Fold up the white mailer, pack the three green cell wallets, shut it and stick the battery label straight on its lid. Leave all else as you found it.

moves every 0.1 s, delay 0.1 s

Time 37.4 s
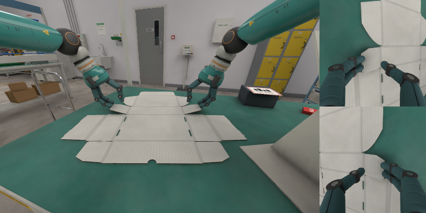C526 R538551359467592520594532507037t500473645i512526647m488529647e587466286 L454548359538590523592463492037t500527646i512474647m488472647e403485278 E500526

R494501499m500481495 Lm500518495
Rm500480494 Lm500518495
B500502500
Rm500480494 B502507498
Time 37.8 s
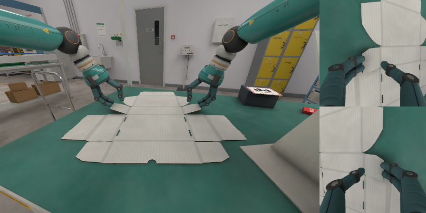C526 R538551359467592520594532507036t500473645i512526647m488528647e587466286 L454548359538590523593463492036t500527646i512474647m488474646e403485278 E500526

B504514497
Rm500480494 B506521495
Rm500493499 Lm500506499 B508527494
Rm500510504 Lm500490504 B509531493
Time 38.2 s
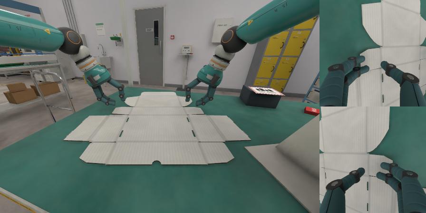C526 R536551358466592519594533507028t500473645i512526647m488510642e585466286 L455548359539589522592462492028t500527646i512474647m488489642e402485279 E500526

Rm500514505 Lm500486504 B510533493
Rm500512503 B510533493
Lm500494501 B509531493
L500501500 B507526494
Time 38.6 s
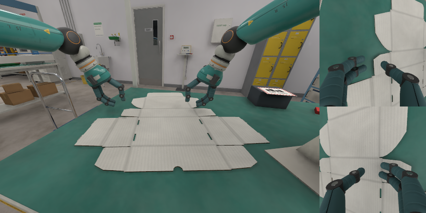C526 R536551358466592519594534507034t500473645i512526647m488524646e586466286 L455548359539589523592461492035t500527646i512474647m488477646e402485279 E500526

B506521495
Lm500499500 B504514496
B502507498
hold
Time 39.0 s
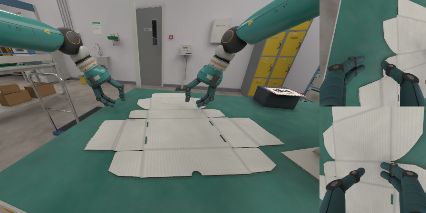C526 R536551358466592519594534507035t500473645i512526647m488525647e587466286 L455548359540589522592461492036t500527646i512474647m488475646e403485278 E500526

hold
hold
hold
hold
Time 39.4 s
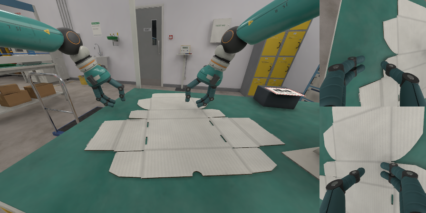C526 R536551358465592519594534507035t500473645i512526647m488525647e587466286 L455548359539589523592461492036t500527646i512474647m488475646e403485278 E500526

R510498496500499501500 L505501497
R522497491500498502500 L511502492499499499500
R535496488500497503500 L516504489
R541496487500496503500 L518505487499499499500
